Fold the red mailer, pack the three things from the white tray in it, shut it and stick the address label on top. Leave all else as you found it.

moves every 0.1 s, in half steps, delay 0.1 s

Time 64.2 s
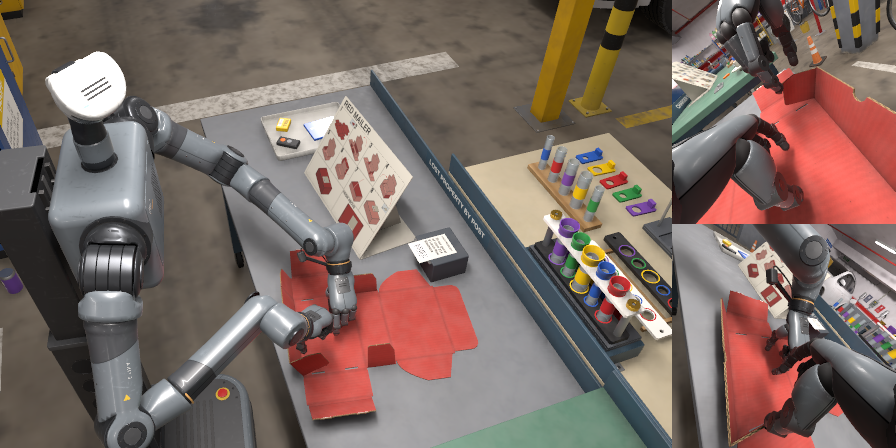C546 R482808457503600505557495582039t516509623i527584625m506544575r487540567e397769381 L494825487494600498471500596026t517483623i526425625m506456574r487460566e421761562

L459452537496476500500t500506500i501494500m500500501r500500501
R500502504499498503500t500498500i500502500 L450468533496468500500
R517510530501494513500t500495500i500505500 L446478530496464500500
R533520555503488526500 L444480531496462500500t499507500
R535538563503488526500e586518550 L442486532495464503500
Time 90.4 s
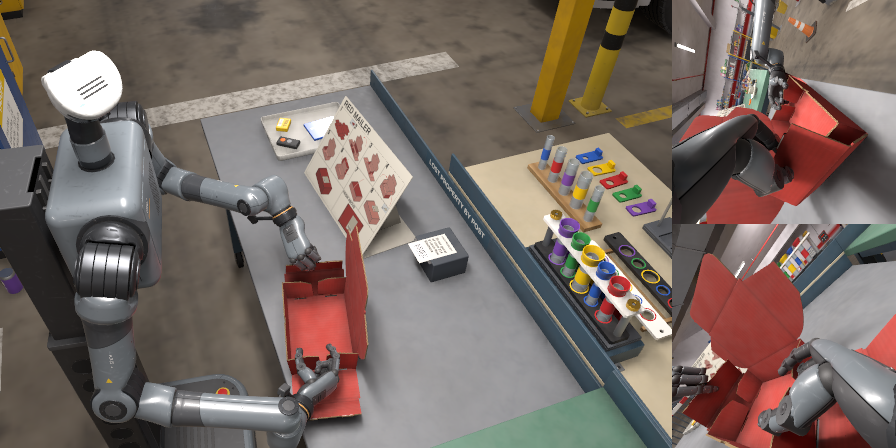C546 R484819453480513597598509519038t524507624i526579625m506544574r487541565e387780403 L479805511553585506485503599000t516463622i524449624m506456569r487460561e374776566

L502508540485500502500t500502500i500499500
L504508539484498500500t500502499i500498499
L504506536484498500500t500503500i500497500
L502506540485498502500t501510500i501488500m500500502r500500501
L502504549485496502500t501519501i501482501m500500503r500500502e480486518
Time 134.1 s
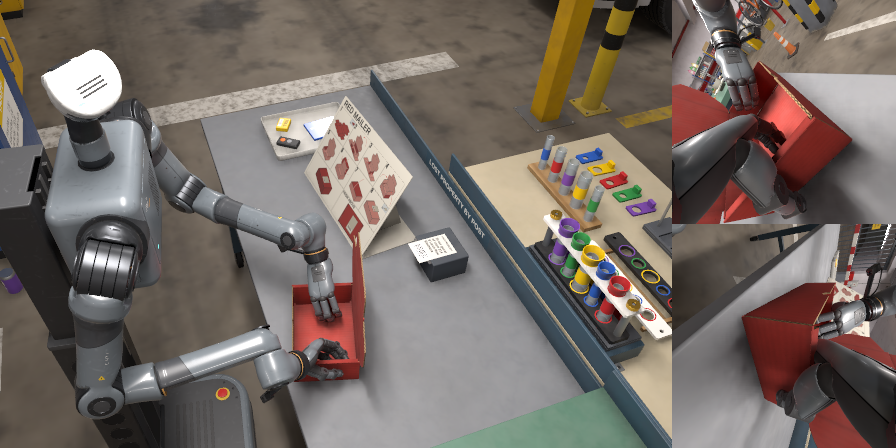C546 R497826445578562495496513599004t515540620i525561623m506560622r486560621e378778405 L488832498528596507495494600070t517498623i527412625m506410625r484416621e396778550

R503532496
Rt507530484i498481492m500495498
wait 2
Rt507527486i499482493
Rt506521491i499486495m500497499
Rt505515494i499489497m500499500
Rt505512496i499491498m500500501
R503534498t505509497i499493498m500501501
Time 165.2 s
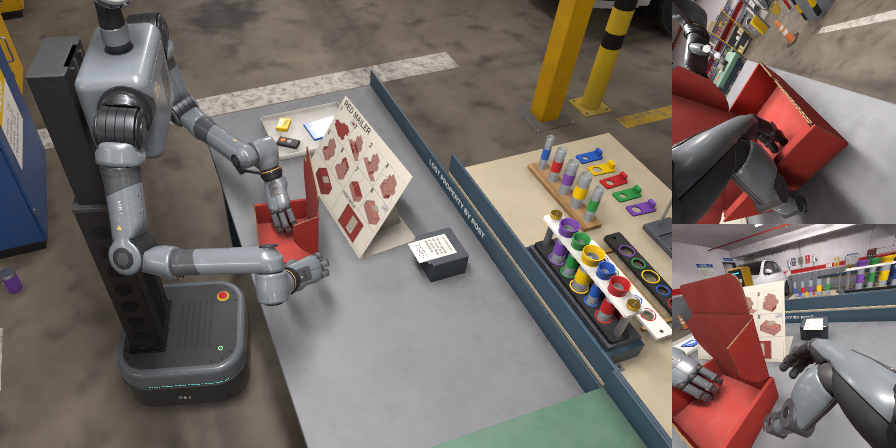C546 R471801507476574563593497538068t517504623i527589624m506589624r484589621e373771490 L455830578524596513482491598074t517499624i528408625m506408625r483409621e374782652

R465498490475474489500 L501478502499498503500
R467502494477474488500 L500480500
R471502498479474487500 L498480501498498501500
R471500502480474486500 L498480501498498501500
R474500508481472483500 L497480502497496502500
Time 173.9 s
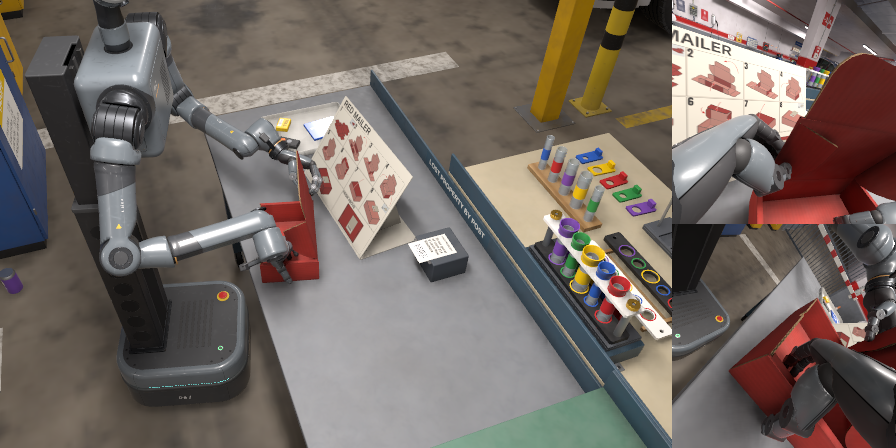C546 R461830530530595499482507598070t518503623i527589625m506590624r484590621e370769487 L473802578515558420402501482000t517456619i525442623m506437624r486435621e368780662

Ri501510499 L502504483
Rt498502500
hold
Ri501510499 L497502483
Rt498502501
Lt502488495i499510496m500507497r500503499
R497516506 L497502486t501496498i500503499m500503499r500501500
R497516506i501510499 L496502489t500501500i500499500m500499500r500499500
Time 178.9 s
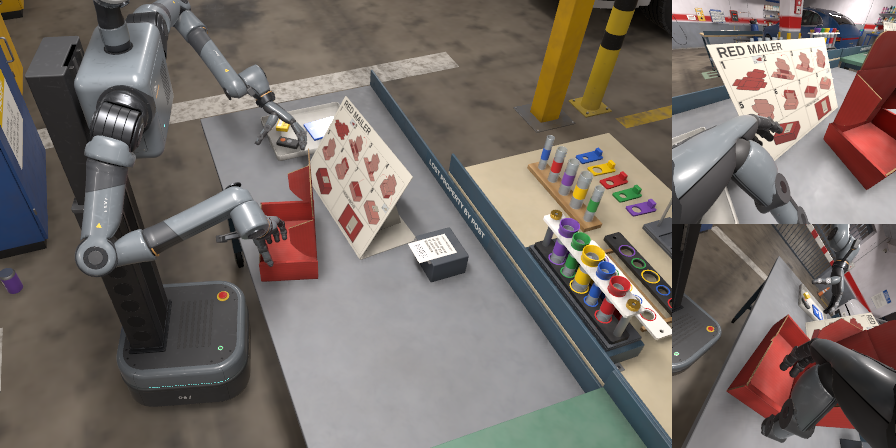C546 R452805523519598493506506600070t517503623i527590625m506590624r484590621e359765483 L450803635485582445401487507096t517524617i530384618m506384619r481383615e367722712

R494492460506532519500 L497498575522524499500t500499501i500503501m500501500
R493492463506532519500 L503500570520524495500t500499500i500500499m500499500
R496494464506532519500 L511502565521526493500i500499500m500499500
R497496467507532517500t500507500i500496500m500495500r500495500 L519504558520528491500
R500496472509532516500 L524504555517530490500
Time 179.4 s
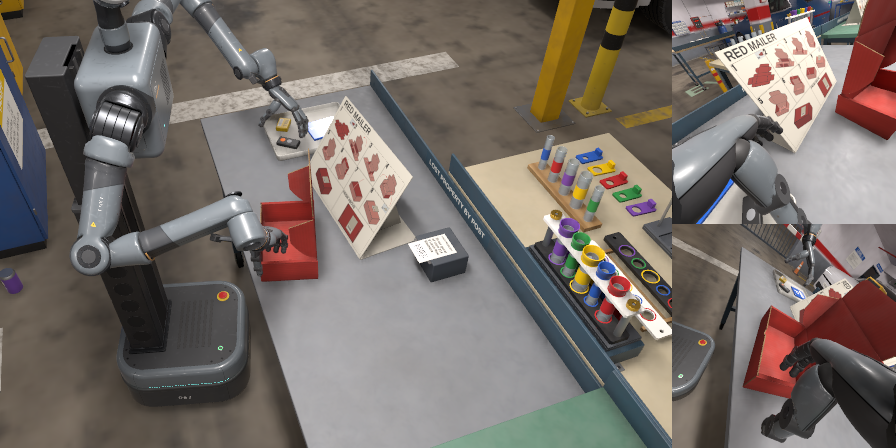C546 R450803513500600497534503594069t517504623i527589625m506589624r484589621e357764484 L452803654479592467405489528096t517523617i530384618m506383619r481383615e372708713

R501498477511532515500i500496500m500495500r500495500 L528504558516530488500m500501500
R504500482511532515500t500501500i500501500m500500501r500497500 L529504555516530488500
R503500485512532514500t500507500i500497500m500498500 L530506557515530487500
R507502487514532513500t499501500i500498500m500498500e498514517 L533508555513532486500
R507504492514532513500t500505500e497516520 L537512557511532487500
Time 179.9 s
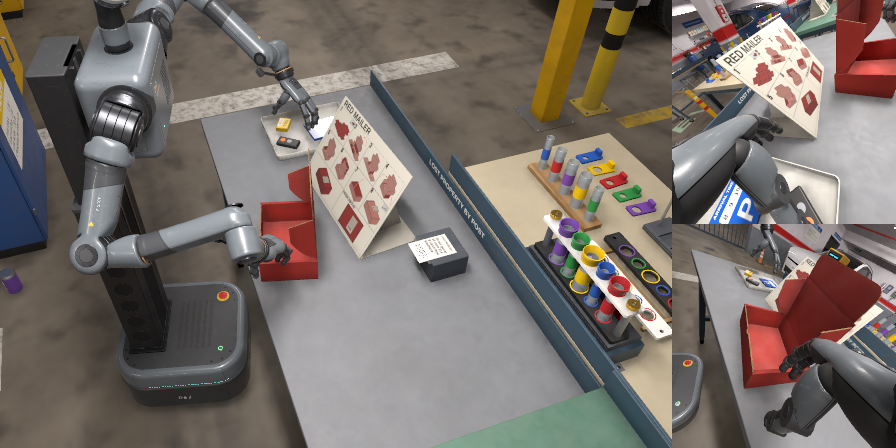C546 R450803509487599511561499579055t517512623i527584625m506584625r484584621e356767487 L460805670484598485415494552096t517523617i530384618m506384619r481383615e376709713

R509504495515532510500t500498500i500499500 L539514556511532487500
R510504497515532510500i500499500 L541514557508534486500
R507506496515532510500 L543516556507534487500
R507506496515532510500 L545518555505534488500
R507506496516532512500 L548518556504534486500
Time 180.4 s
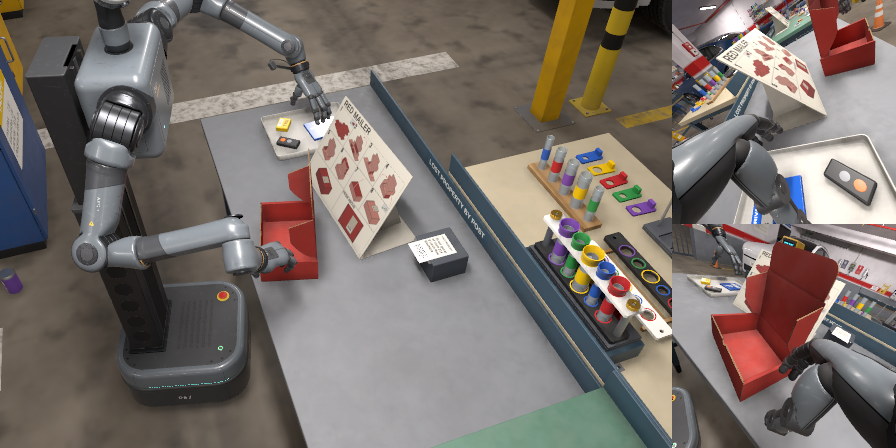C546 R452804508483594529582497557056t517511623i527583625m506584625r484584621e354770492 L472809686493600495435499576096t517523617i530384618m506384619r481383615e383720711

R509504495516532512500 L549520555502534487500
R507506496515534510500 L548522558502534487500
R507506496515534510500 L536516544503526489500
R507506496515532510500 L516506521502512495500
R505506497515532510500
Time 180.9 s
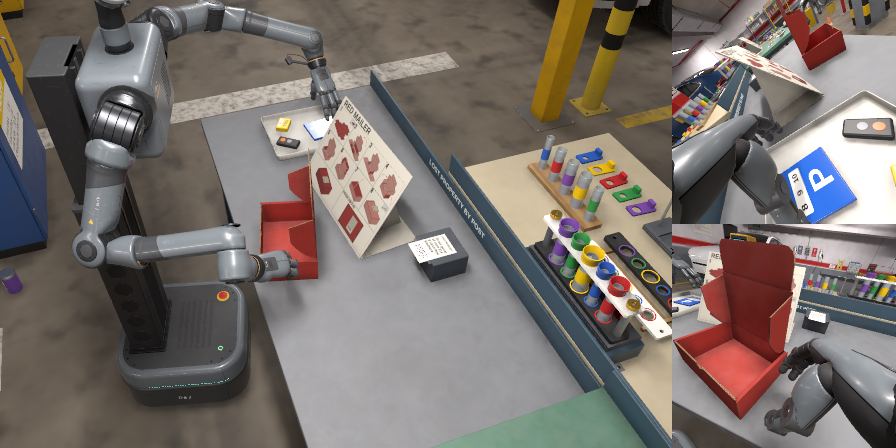C546 R455805508486587548596500529056t517511623i527583625m506584625r484584621e352772497 L482813697501600496456504590096t517523617i530384618m506384619r481383615e395731704

R505504497515532510500 L498498501
R506504499515532510500
R506506503515530510500 L499502503
R506510522512524509500
R505514550507516505500 L502500499
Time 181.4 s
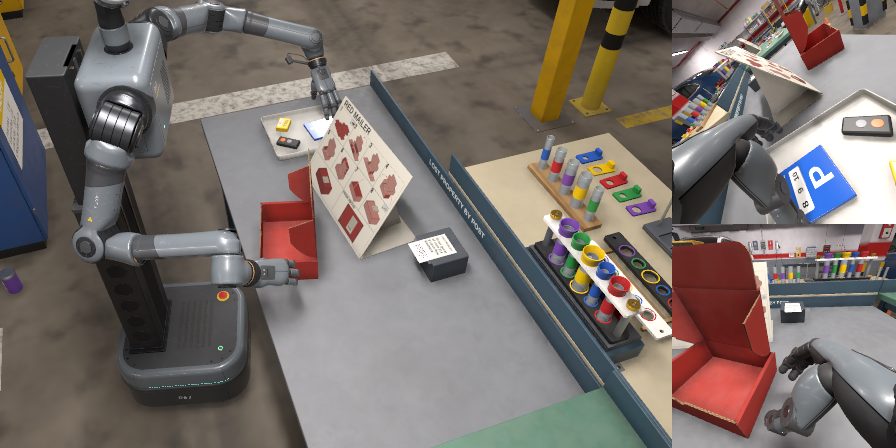C546 R457807510493578562600507502056t517511623i527583625m506584625r484584621e349775504 L482813698502600497455504589096t517523617i530384618m506384619r481383615e395731704

R502518561504508503500
R502524556
R501530538e496506530
R499534519e496502514 L500500500
R500528504e494498494
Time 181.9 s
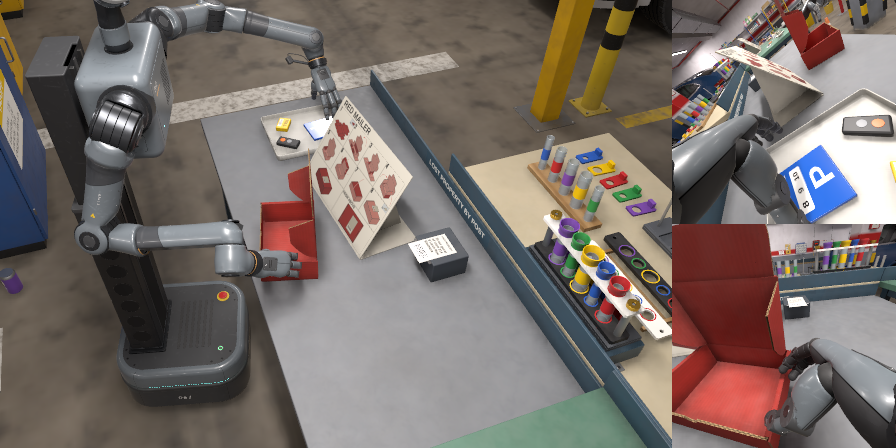C546 R457814522495577564600508499056t517511623i527583625m506584625r484584621e348776512 L482813698502600497455504589096t517523617i530384618m506384619r481383615e395731704

R499514498e495496491
Re496498497
Rt499500501
Rt498500501
hold
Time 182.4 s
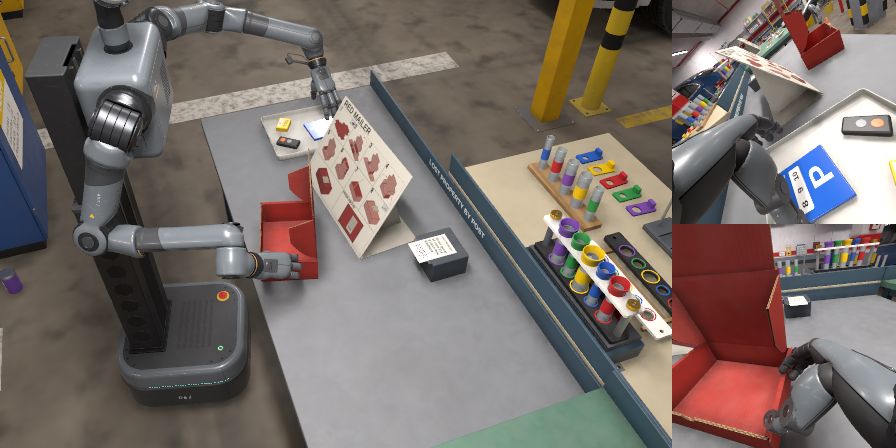C546 R457814522495577564600508499056t518510624i527583625m506583625r484584621e348776510 L482813698502600497455504589096t517523617i530384618m506384619r481383615e395731704

R497510499
Rt497500500 L501498497
L501498497
hold
Rt496500499
hold
L502504499t500497501i500504502m500502502r500503502
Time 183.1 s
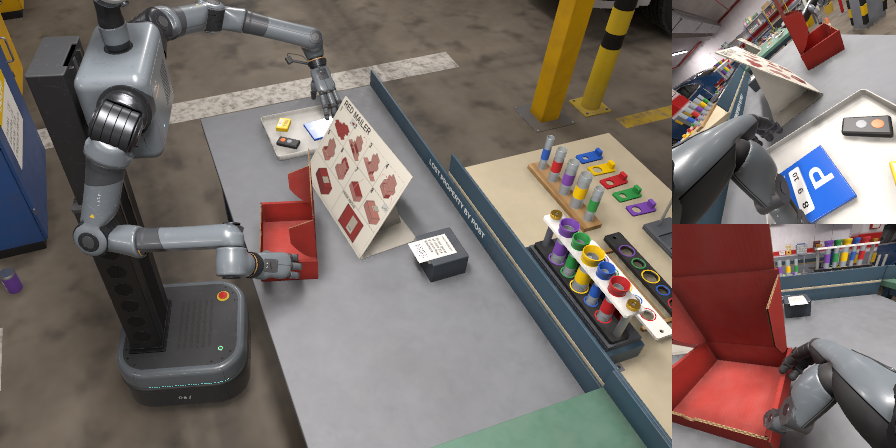C546 R457814522495577564600508499056t518510624i527583625m506583625r484584621e348776510 L482813698502600497455504589096t517523617i530384618m506384619r481383615e395731704

L505530502500502504500m500501500r500504502
Rt496500500 L509560504501504506500t500489504i499508503m500503501
Rt495500500 L508566502500504504500t500499500i500501500m500501500
L505558502500502504500t500493502i500504501m500503501
L503546501t500504499i500497499m500500501
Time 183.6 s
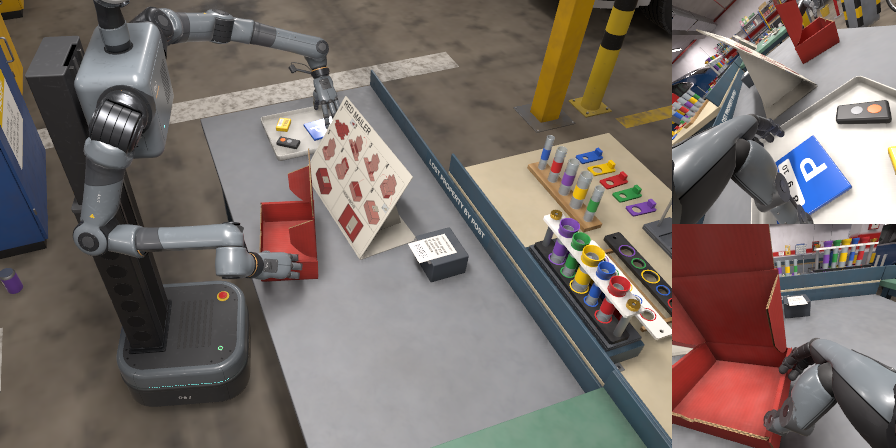C546 R457814522495577564600508498056t518510624i527583625m506583625r484584621e347776510 L483826698498600496457502590096t517516619i530390620m506386620r481387617e404739696

R497510499 L500542500t500499500i500499500m500500501
Ri500500499 L501538502t500492503i500504502m500502501
Rt495500500 L500538500t500500501i500499500m500501500
L502524499t500496502i500502501m500502501
Rt494500500 L501512497t499506498i500496499m500499500
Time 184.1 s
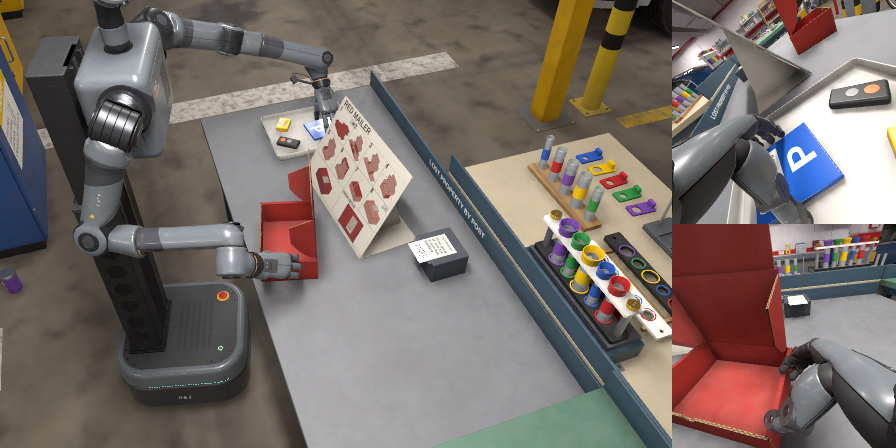C546 R457814522495576564600508499056t518511624i527583624m506583625r484584621e348776510 L483834698498600497457502590096t518515621i529390621m506388621r481387617e411743688

Ri500500501 Lt498506497i500498499
Rt493499499 Lt498507497
R500510500499500498500 Lt499500500i500504502m500501501r500501501
Lt500492504i499510504m500508504r501507504
Lt500488505i499512504m500511504r501511504
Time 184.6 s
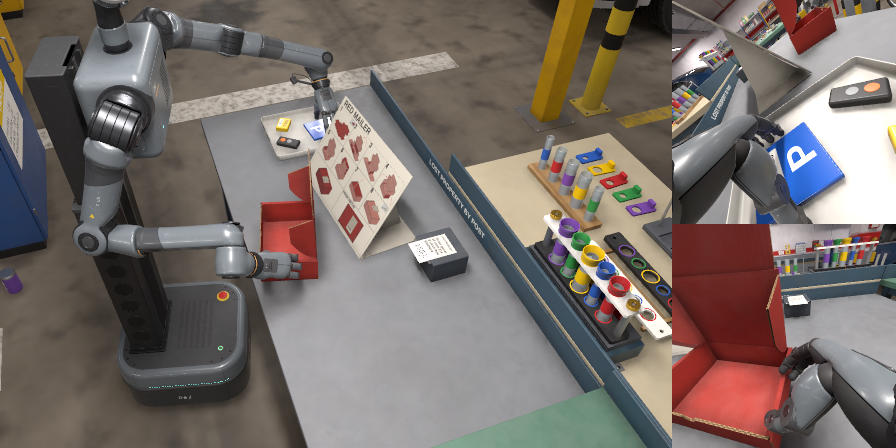C546 R457814522495576564600508498056t517511623i527582625m506583625r484584621e348776510 L483834698499600496457503590096t517519619i529392622m506387621r482389619e410743688

Lt500488504i499511502m500511503r501511502
Lt500486503m500512502
Lt500491502i500502500m500512502r500505500
Rt493499500 L498512501t500501500i500501501m500510502r500504500
Lr500501500
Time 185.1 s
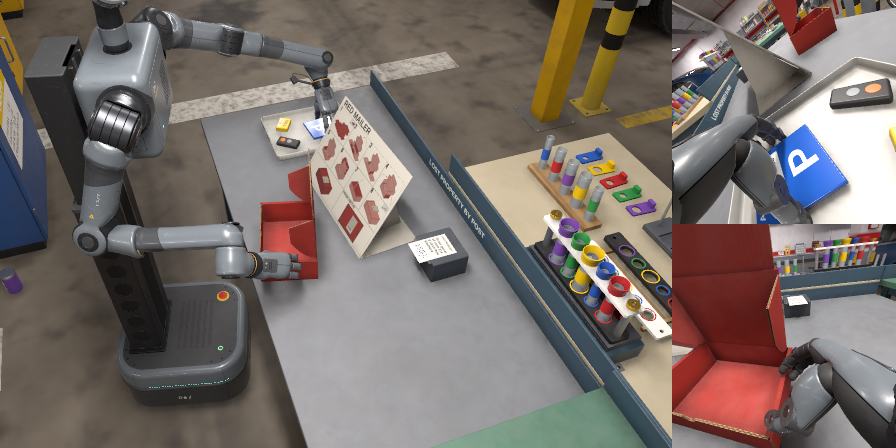C546 R457814522495576564600508498056t517511623i527583625m506583625r484584621e348776510 L483834698499600496458503591096t517515621i528400624m506392623r483400621e411743688

hold
hold
Rt493498500 L496512505m500509502
hold
hold
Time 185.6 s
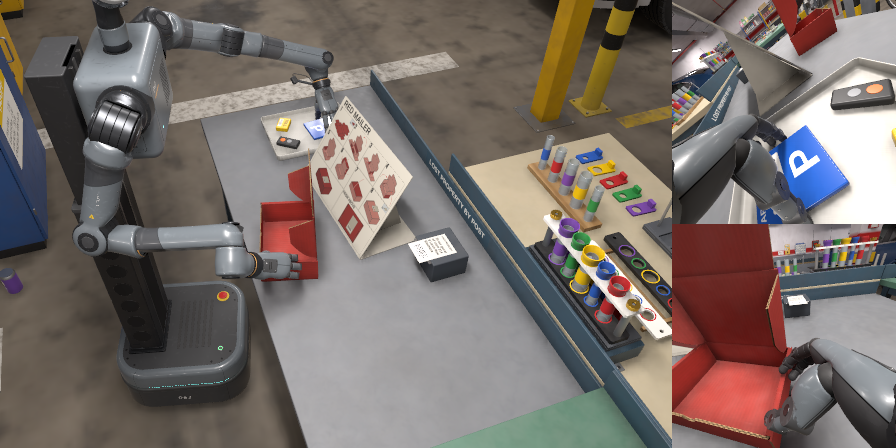C546 R457814522495576564600508498055t517511624i527583625m506583625r484584621e348776510 L484834698499600496458504591096t517517620i528401625m506394623r483401621e411743688

Lt500499500
Rt492498499
hold
Lt500490504i500503501m500505502r500502500
Rt492498499 Lt500484505i500507501m500507502
Lt500480506i499510502m500509502r500503501
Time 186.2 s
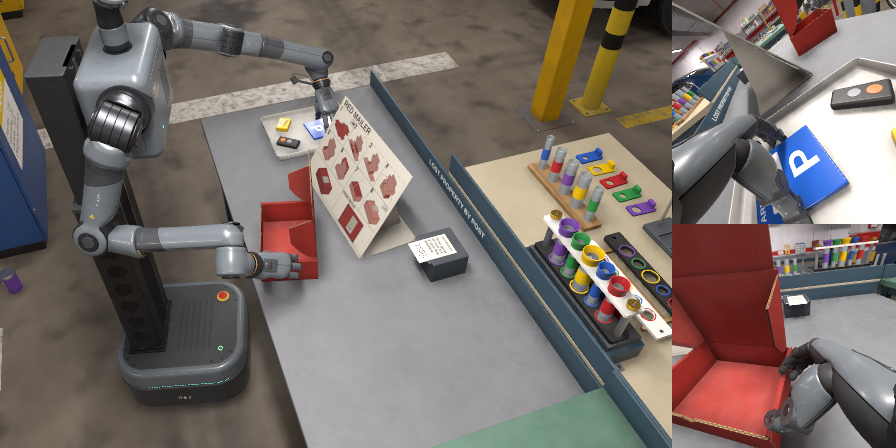C546 R457814522495576564600508498056t517511624i527583625m506583625r484584621e348776510 L484834698499600496458504591096t517515621i528401625m506393623r483401621e410743688

Lm500511502r500504501
hold
Li499511502
L497514502t501484504
Rt492497499
hold
Ri500501499
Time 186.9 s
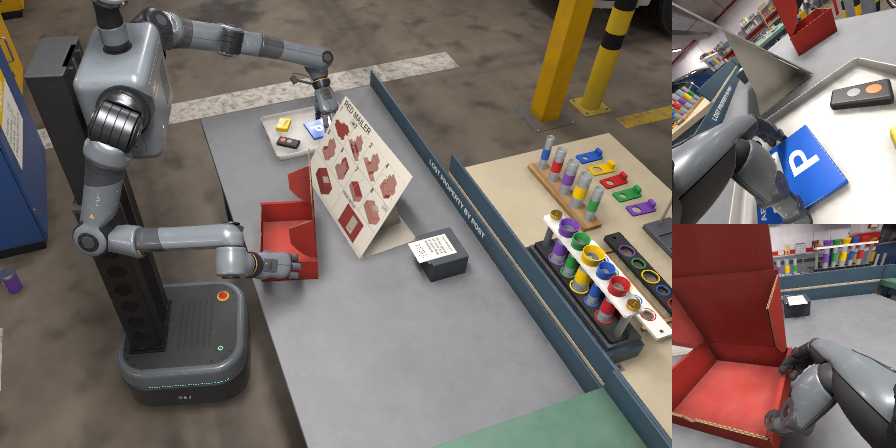C546 R457814522495576564600508498056t517511623i527583625m506583625r484584621e348776510 L484834698499600496458503591096t516514622i528401625m506394624r483401621e410743688

L497514502502500503500
hold
Ri500500501 L497512502
Rt492498500
hold
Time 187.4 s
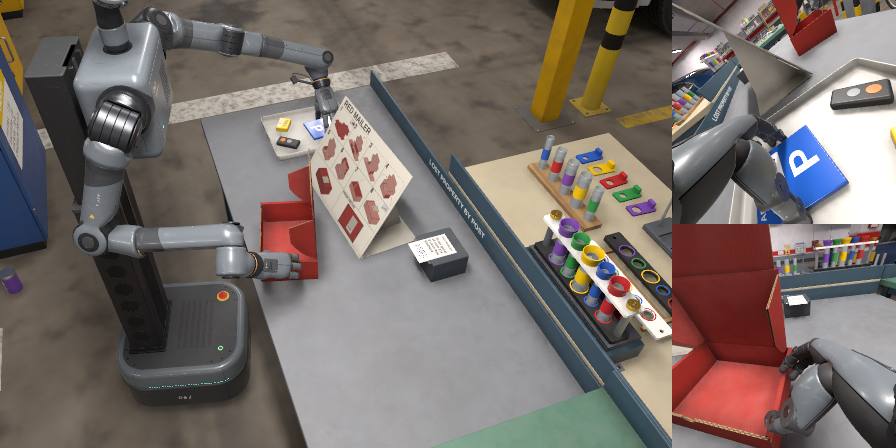C546 R457814522495576564600508498057t517510623i527584625m506583625r484584621e348776510 L484834698499600496458504591096t517514622i528401625m506395624r483401621e411743688

Ri500499500
hold
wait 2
L497508502
Rt492497499 L497504502
L495500503m500506501
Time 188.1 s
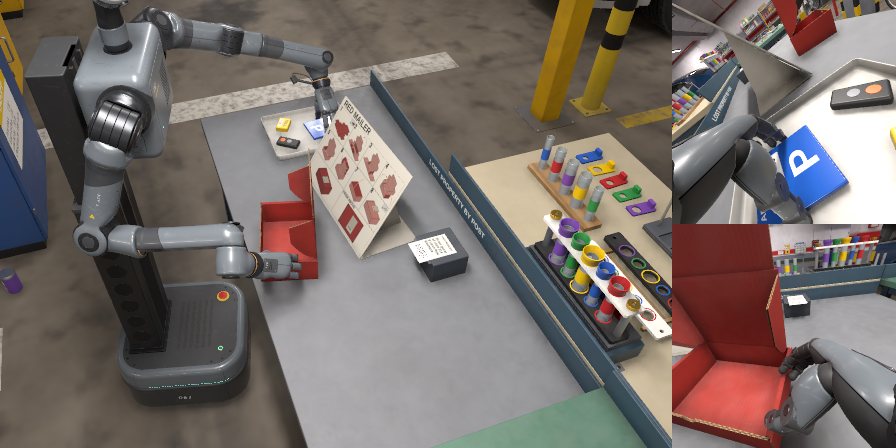C546 R457814522495576564600509498056t517510624i527582625m506583625r484584621e348776510 L483834698499600496458504591096t517513622i528401625m506397624r483401621e410743689

L496496505
Ri500501500 L498486501e487486519
L502474499i499511501m500501500r500504501e483480523
L502458499e476476532
L501448497e473472534
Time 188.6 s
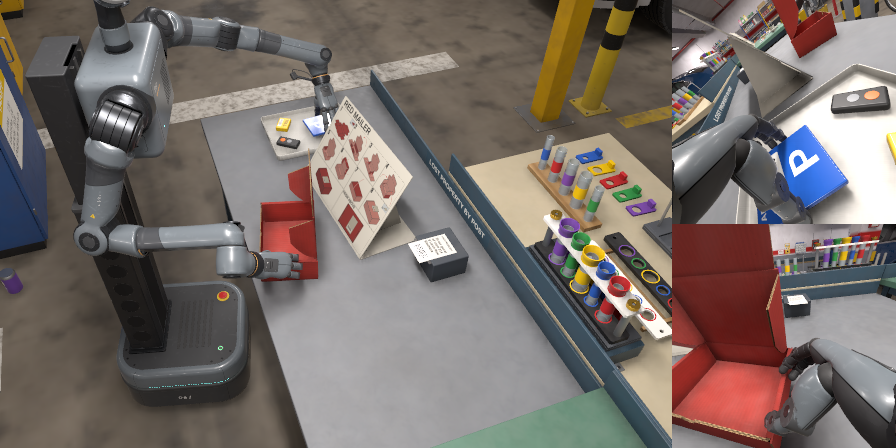C546 R457814522495576564600509498057t516510623i527583625m506583625r484584621e348776510 L483828699498600497458502591096t517513622i528401625m506400625r483401621e405739695

Rt493499500 L501440497e472468532
L501438497e475468528
L499460498e485478518
L501484497
hold
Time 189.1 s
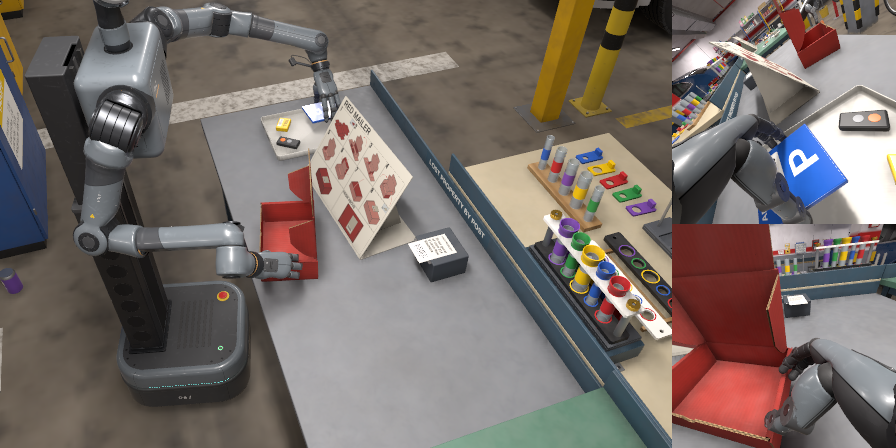C546 R457814522495576564600509498056t516510624i527583625m506583625r484584621e348776510 L483816698498600497458502591096t517513622i528401625m506400625r483401621e400733701

L502500499
Rt493499499
hold
L492484486
L475454464501502497500
L450448436502504495500
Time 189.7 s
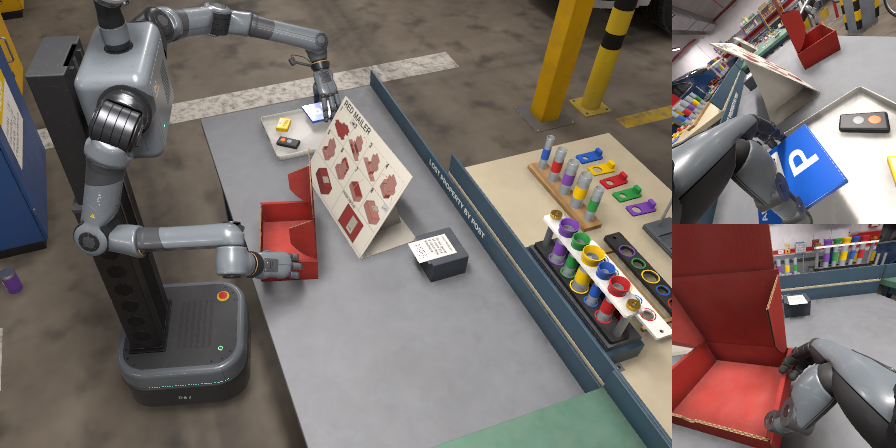C546 R457814522494576564600509498057t516510624i527583625m506583625r484584621e348776510 L482814696498600497458502591096t517513622i528401625m506400625r483401621e395730704

L428466409502506492500
Rt494500499 L419482392502508492500
L419488385502508492500e441442522
L424490382501508490500i499512502e461446513
L431492381501508490500e470462508
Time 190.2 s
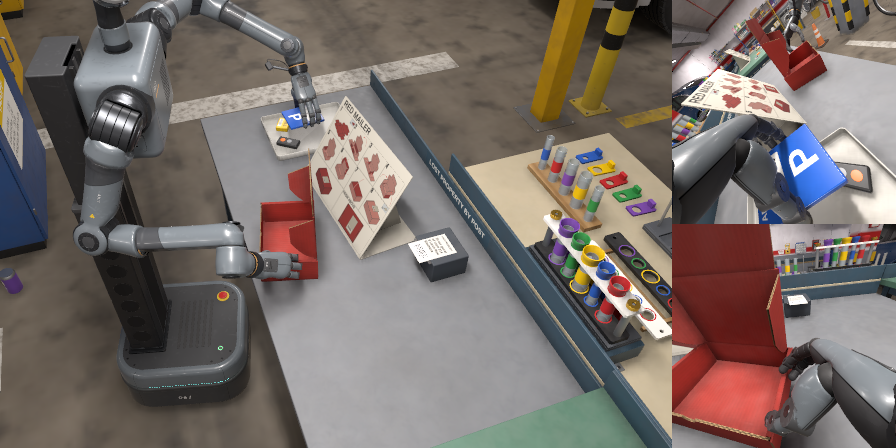C546 R457814522495576564600509498057t517510623i527583625m506583625r484584621e348776510 L462806671506600500463502593096t517513622i528401625m506400625r483401621e377715712

L440494380502508492500
Rt494500500 L446498379503506494500
L455498376501504493500
L465500373501502493500
L472500373501500493500
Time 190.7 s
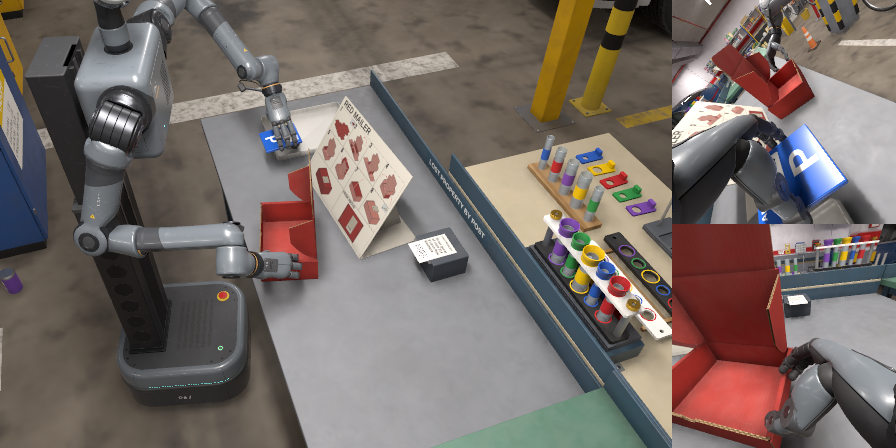C546 R457814522494576564600509498056t517510623i527583625m506583625r484584621e348776510 L447805639513599502468503595096t517513622i528401625m506400625r483401621e376719712

L478500375502500492500
Rt494500500 L482502375502500492500
L486504373501502493500
Ri500499500 L491504374502504495500
L498506375503506496500
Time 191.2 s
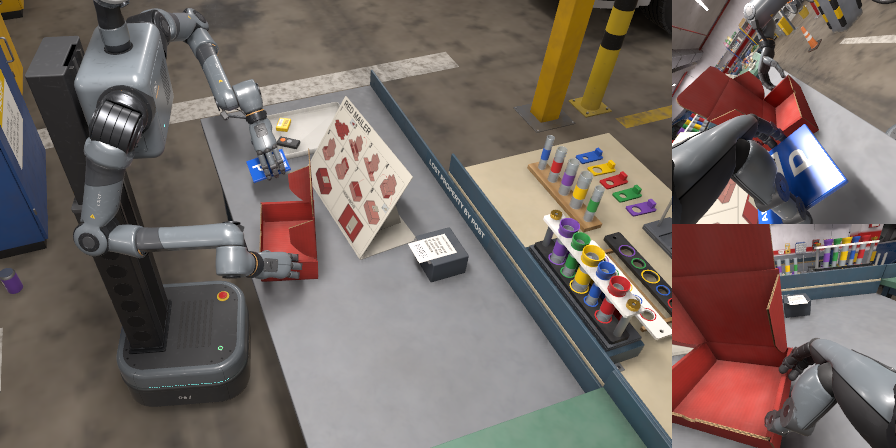C546 R457814522494577564600509498056t517511624i527583625m506583625r484584621e348776510 L442806605519598503469503595096t517513622i528401625m506400625r483401621e382750700

L506506375501508497500
L514508375499512498500
L526508382499510498500
Ri500501500 L538508392500508500500
L549508399
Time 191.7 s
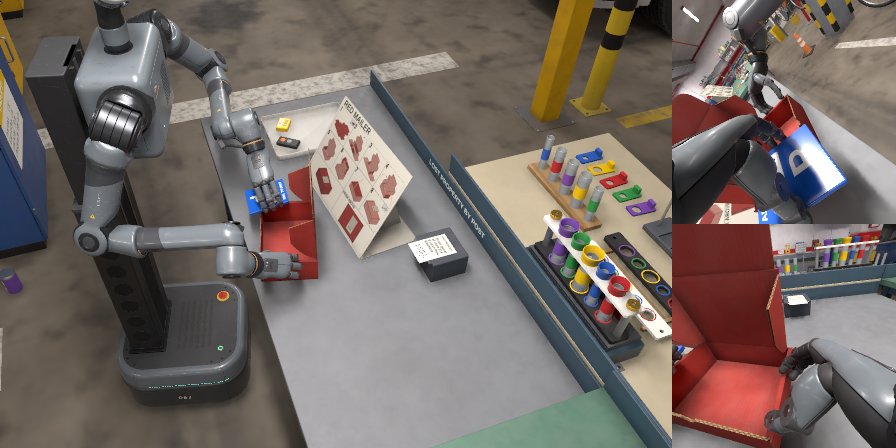C546 R457814522494577564600509498056t517510624i527582625m506583625r484584621e348776510 L445808572521598503477502597096t517513622i528401625m506400625r483401621e400765674

L557508410
Rt494500500 L557518422497500499500t500485504i499513502m500501500
L549530440
L533548465
L519564485
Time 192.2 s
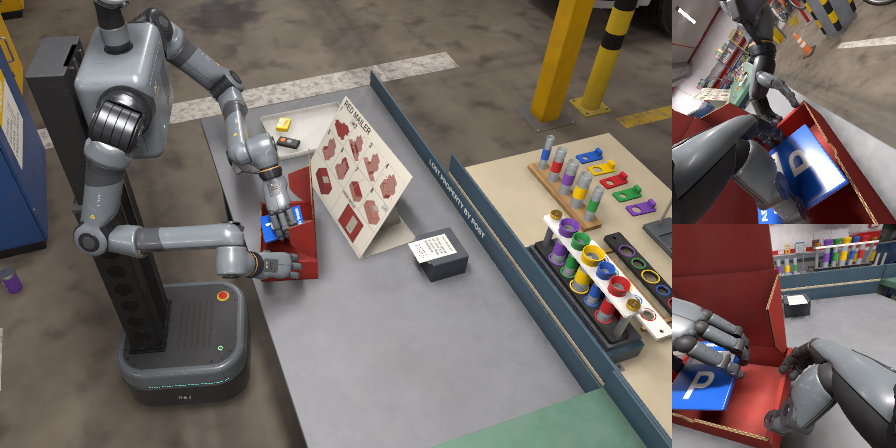C546 R457814522494576564600509498056t517510624i527583625m506583625r484584621e348776510 L458813551521598502478502598096t516514621i528402625m506400625r483401621e410767655

L510570497
Rt494500499 L505564502
L503558501
L503548501
L502532499
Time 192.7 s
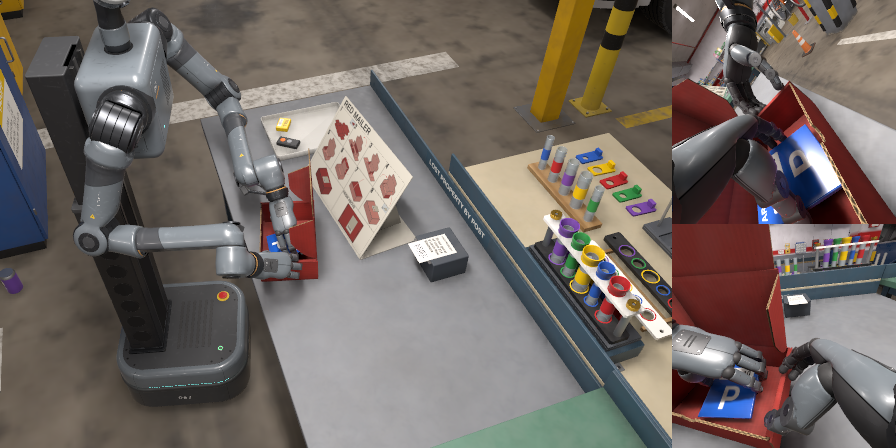C546 R457814522495576564600508498056t517510624i527583625m506583625r484584621e348776510 L460830550521598502478503597096t516514621i528402625m506400625r483401621e407770651

L500516500
Lt502485504i499513502r500500499
hold
Li499514502r500500499
Li499514502r500502500
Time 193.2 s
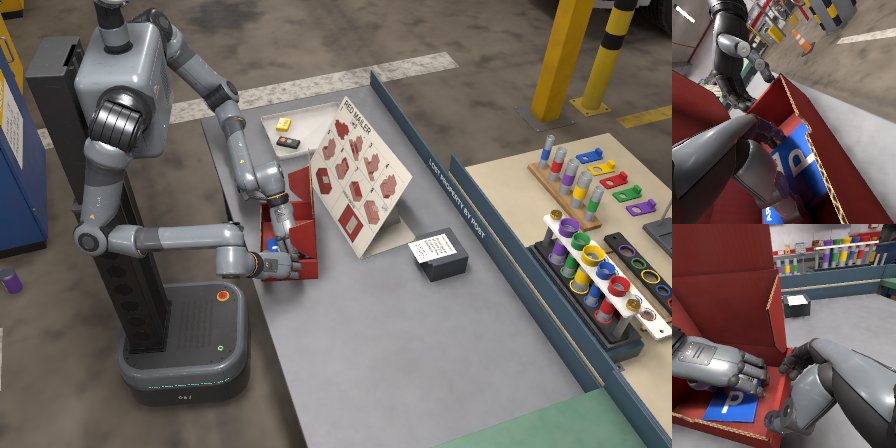C546 R457814522495576564600508498056t517510623i527583625m506583625r484584621e348776510 L460833550521598502478503597096t516513622i528401625m506399625r483405621e406770651

hold
L502502499
hold
L502502499
hold
hold
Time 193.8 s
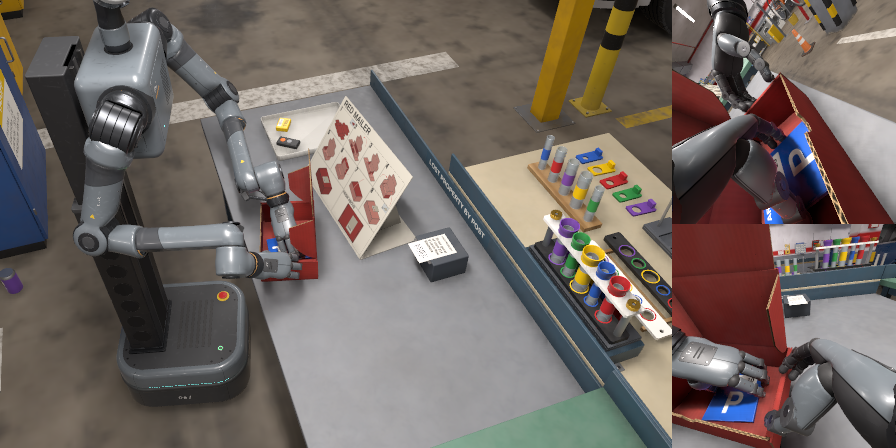C546 R457814522495576564600508498056t517510623i527583625m506583625r484584621e348776510 L460833550521598502478503597096t516513622i528401625m506399625r483406621e406770651

Lt501489503i499510502
Lt500496501i500503501m500501500
Ri500500499 Lt500501500i500499500m500499500r500499500
Lt500502499i500499500m500498500r500498500
Lt500502499i500499500m500497500r500497500
Ri500500501 Lt500502499i500498500m500497500r500497500
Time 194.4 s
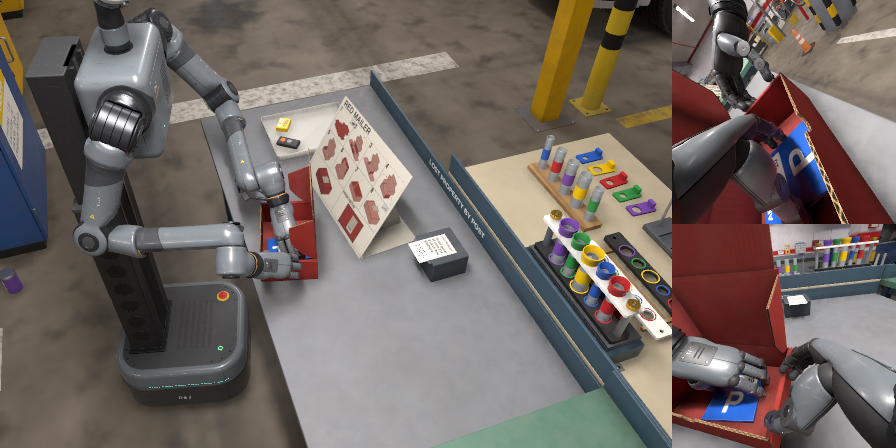C546 R457814522495576564600509498057t517510623i527583624m506583625r484584621e348776510 L460833550521598502478503597096t516515621i529399625m506398625r483405621e406770651

Ri500500501 Lt500504498i500497500m500496500r500496500
Rt493501500 Lt500502499i501494498m500494499r499492500
Lt501499500r499489499
Lt501497501
hold
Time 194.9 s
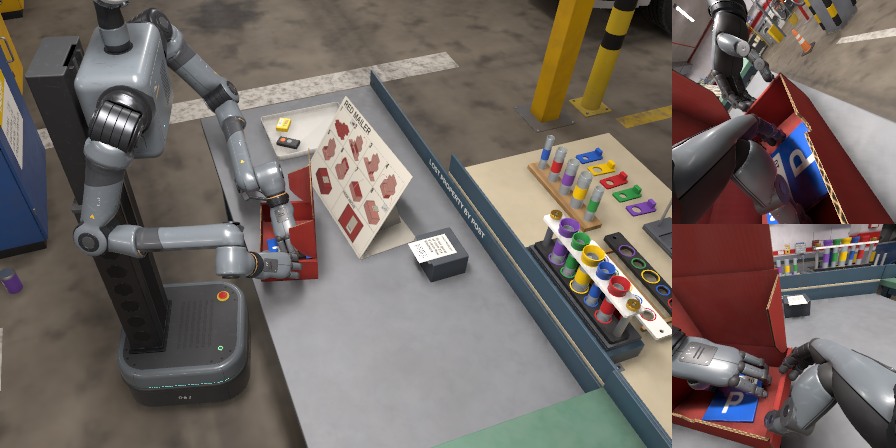C546 R457814522495576564600509498056t517510624i527583625m506583625r484584621e348776510 L460833550521598502478503597096t517517620i529394624m506391624r482394621e406770651

Lt500499501
hold
hold
L500494500
L499462498
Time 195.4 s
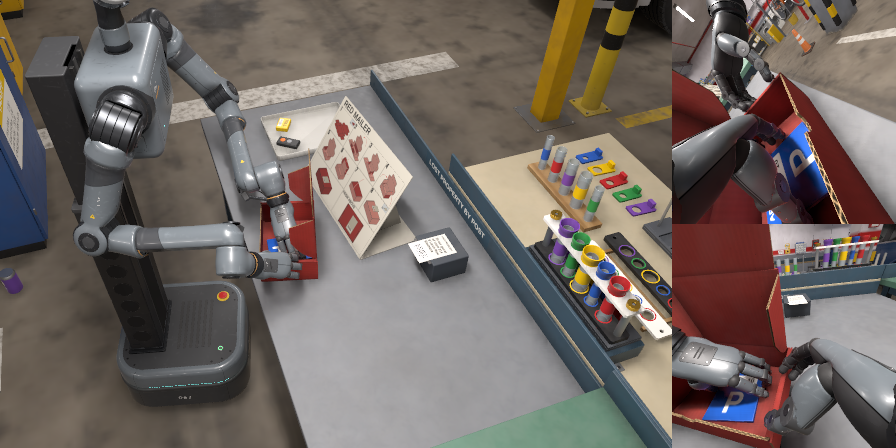C546 R457814522494576564600509498056t517510624i527583625m506583625r484584621e348776510 L460833550521598502478503597096t517515621i529394623m506391624r482391620e406770651

L497426499
L491414505
L482422517t500497501i500503501m500503501r500503501
L463438537t500491503i499509502m500509501r501509501
L449456556t500488502i499512501m500512500r501512501
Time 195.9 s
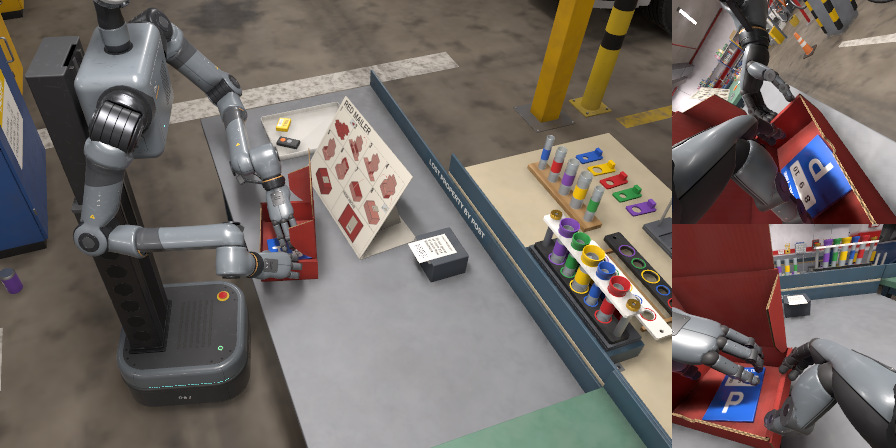C546 R457814522494576564600509498056t517510624i527583625m506583625r484584621e348776510 L456814553521598501478503597096t517514621i529396624m506392624r482393621e407768660

Rt493502499 L442472576i499510500m500512500r501512500
L444482591501498502500t500492500m500512500r501511500
L458490601501494502500t500490500i499506499m500513500r501511500
L474492609501492502500t500497500i500498499m500501500r501506500
L487494615501492502500t500492501i500503500m500501500r500505500
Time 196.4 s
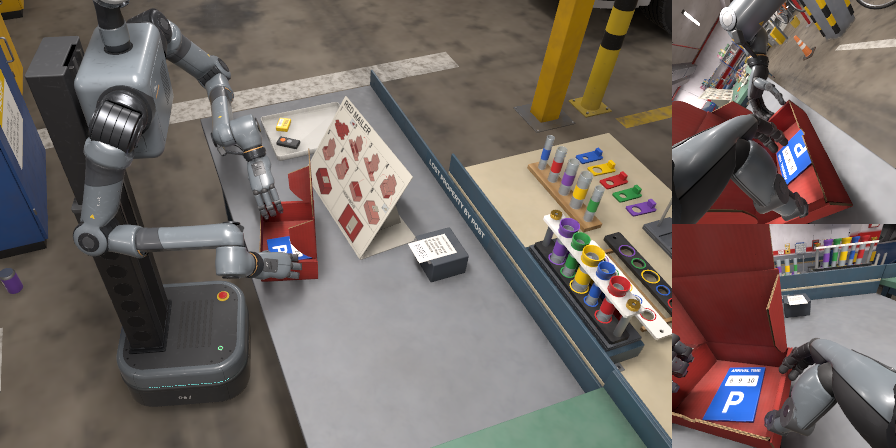C546 R457814522495576564600509498056t517510623i527583625m506583625r484584621e348776510 L443807577521598502475504597070t517498624i527411625m506412624r484411621e392763683

L493496619501494502500t500496500i500503500m500503500
L501498621501500502500i500505500m500505500r500503500
L506500621501506502500t500498500i500504500m500504500
L512502624502512503500t500498500i500502500m500501500r500501500
L516504622500518504500t500491500i500505500m500503500
